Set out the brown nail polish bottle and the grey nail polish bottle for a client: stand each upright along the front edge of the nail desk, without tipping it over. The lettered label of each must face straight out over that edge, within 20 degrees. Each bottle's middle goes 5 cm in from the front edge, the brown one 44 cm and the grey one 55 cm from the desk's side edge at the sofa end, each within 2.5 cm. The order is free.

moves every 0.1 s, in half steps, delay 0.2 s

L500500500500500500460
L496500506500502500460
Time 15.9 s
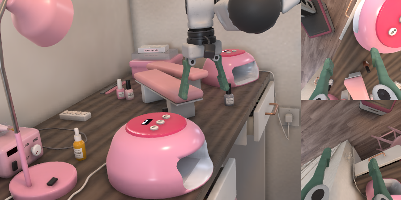C518 R658587585500600500406500467100e674528526 L523575469500600500406500467100e538519408

L487502516500504500460
L473506533500522500500
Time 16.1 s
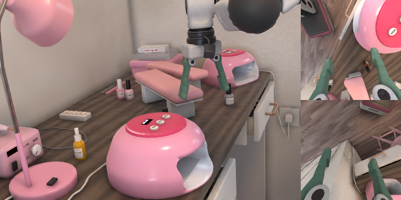C518 R658587585500600500406500467100e674528526 L523575470500600500405500468099e538519409

L459510552500546500460
L453514563500566500461
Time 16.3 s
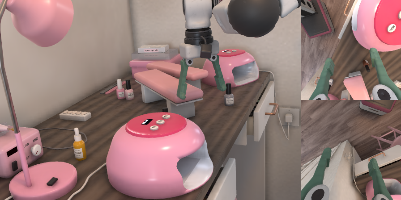C518 R658587585500600500406500467100e674528526 L520576472500600500403500475089e539523413

L450514566501580502500
L450516566501586502500
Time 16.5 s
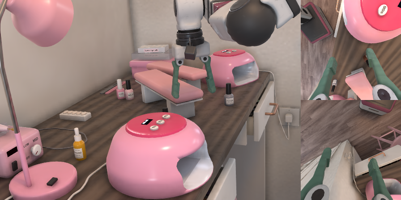C518 R658587585500600500406500467100e674528526 L515577479501600500400501499071e540529423

L449518565501588502500
L450526562502582504500
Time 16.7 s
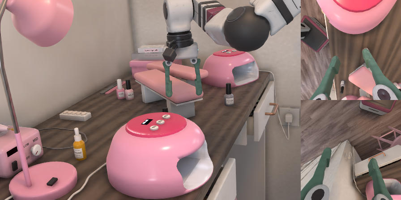C518 R658587585500600500406500467100e674528526 L509579487501600500405501531053e541532434

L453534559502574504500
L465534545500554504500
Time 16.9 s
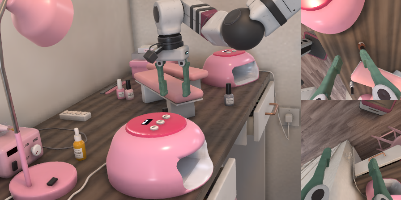C518 R658587585500600500406500467100e674528526 L504582494501600500419501559050e542532446

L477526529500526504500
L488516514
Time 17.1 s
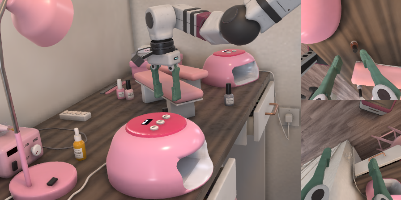C518 R658587585500600500406500467100e674528526 L500586499501600500434501575050e544531456

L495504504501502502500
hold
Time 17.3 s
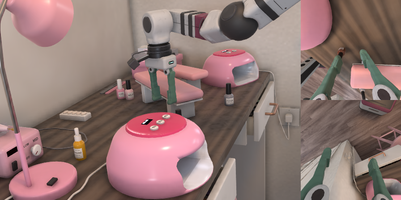C518 R658587585500600500406500467100e674528526 L499588501501600499437501577050e544530459

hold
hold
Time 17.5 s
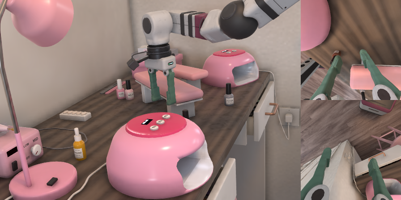C518 R658587585500600500406500467100e674528526 L498588501500600500437501578050e544530460

L506490493
L514478481
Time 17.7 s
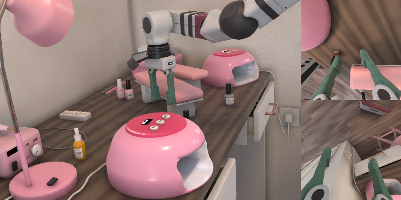C518 R658587585500600500406500467100e674528526 L498588501500600500437500578050e544530460

L524472468
L533470460
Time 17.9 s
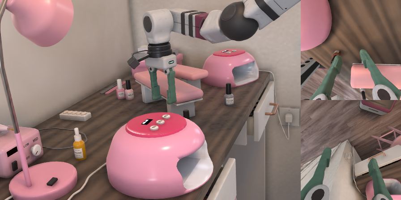C518 R658587585500600500406500467100e674528526 L500585498500600500437500578050e544531455

L541480459
L548494465
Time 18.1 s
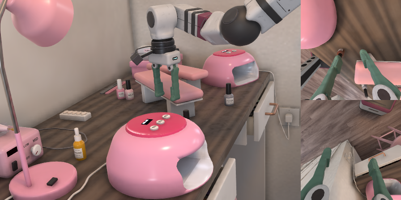C518 R658587585500600500406500467100e674528526 L503582495499600500437500578050e543533447

L544500482
L534502494
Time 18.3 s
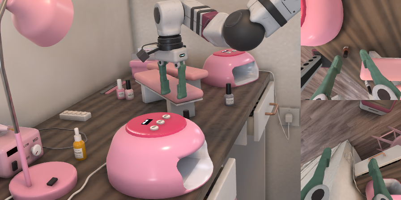C518 R658587585500600500406500467100e674528526 L508581491499600500437499578050e543534440

L522502500
hold
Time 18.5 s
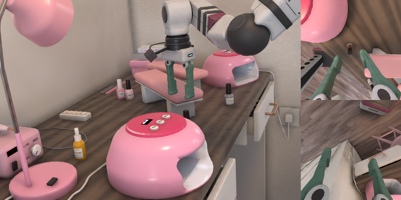C518 R658587585500600500406500467100e674528526 L513581490500600500437500578050e544536437

hold
hold
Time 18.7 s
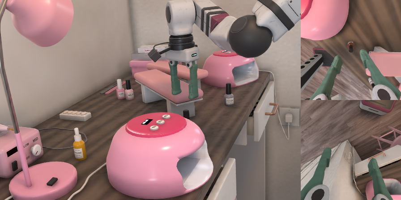C518 R658587585500600500406500467100e674528526 L513581490500600500437500578050e544536437

L500510500500500500488
L500522500
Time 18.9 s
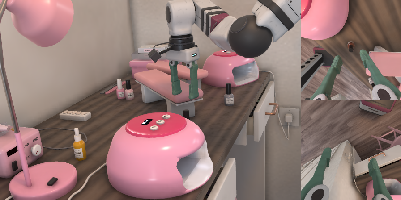C518 R658587585500600500405500467100e674528526 L513582490500600500437500578050e544536437

L502542499
L502558499
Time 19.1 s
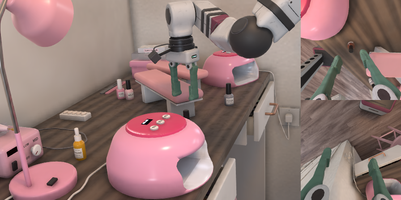C518 R658587585500600500406500467100e674528526 L513584490500600500437500578050e545537438

L503562501
L503554501501500502479
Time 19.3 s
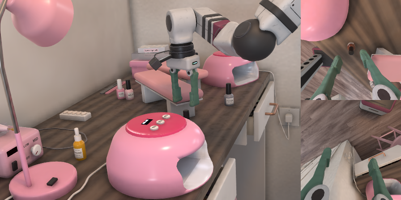C518 R658587585500600500406500467100e674528526 L513590490501600500437501578046e548540439

L502538499
L502522499
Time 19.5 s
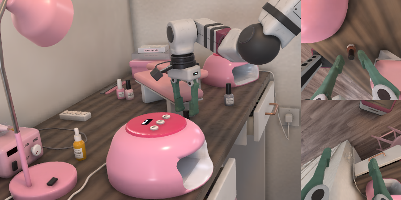C518 R658587585500600500406500467100e674528526 L514597490500600500437500578031e551542441

L500510500
hold
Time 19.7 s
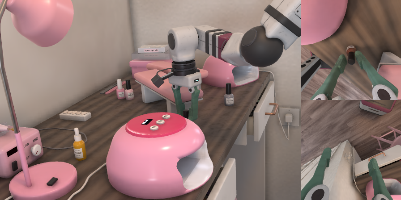C518 R658587585500600500406500467100e674528526 L514600490500600500437500578025e552543441

L500500500
L500500500500500500484
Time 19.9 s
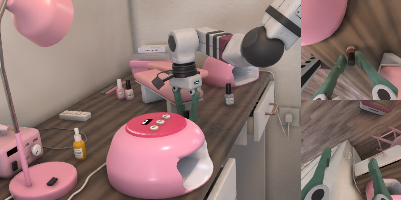C518 R658587585500600500406500467100e674528526 L514600490500600500437500578025e552543442

hold
hold
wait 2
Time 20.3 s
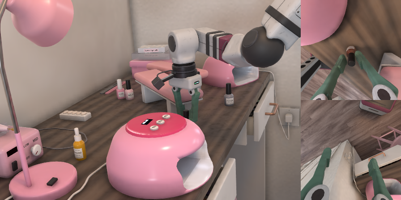C518 R658587585500600500406500467100e674528526 L514600490500600500437500578024e552543442

hold
hold
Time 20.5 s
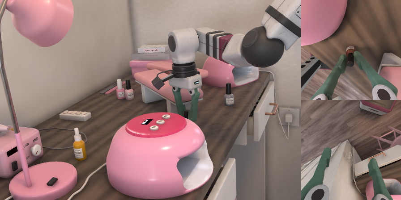C518 R658587585500600500406500467100e674528526 L514600490500600500437500578017e552543442

hold
L502496499
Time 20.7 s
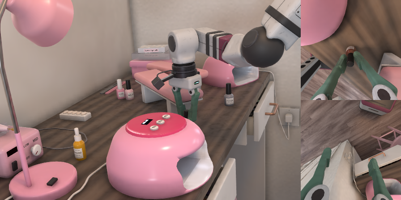C518 R658587585500600500406500467100e674528526 L514600490500600500437500578016e552543442

L500482500
L500468500
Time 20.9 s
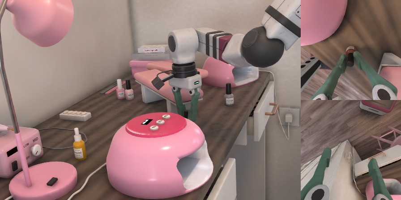C518 R658587585500600500406500467100e674528526 L514600490500600500437500578016e552543441

L502460499
L502462499
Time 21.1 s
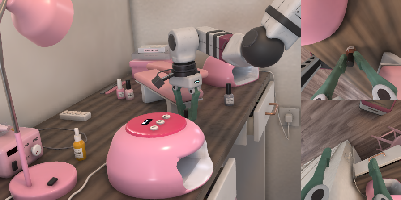C518 R658587585500600500406500467100e674528526 L514597490500600500437500578016e551542441

L500478500
hold
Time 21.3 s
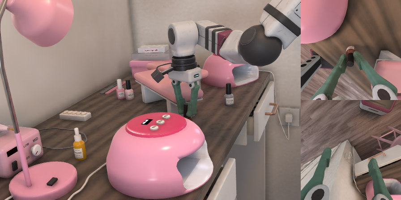C518 R658587585500600500406500467100e674528526 L514592490500600500437500578016e549541439

L500498500
hold
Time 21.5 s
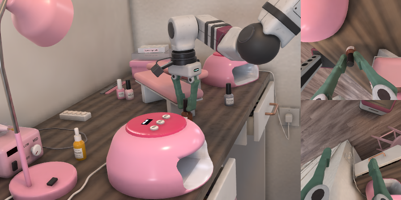C518 R658587585500600500406500467100e674528526 L514591490500600500437500578016e549540439

L504500498500496500500
L514500496500484500500
